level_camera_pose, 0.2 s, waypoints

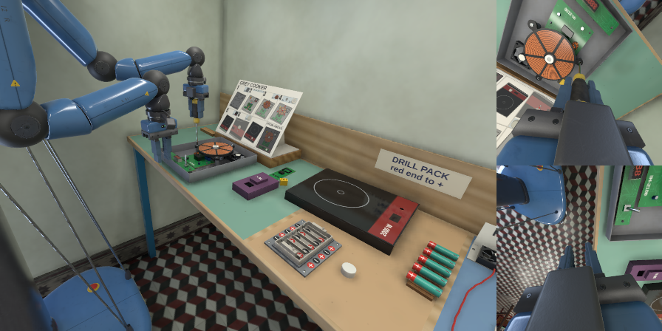R -253 324 707, 0 100 0, 66 0 76, 24. L -203 256 1016, 1 100 0, -93 1 36, 30. Base. Camera 1295, 3 43 90, 100 -7 0
R437581427500600500566500576024 L449564504501600500407501536030 B500500500

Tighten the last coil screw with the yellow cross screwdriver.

L449565504500600500407500536000
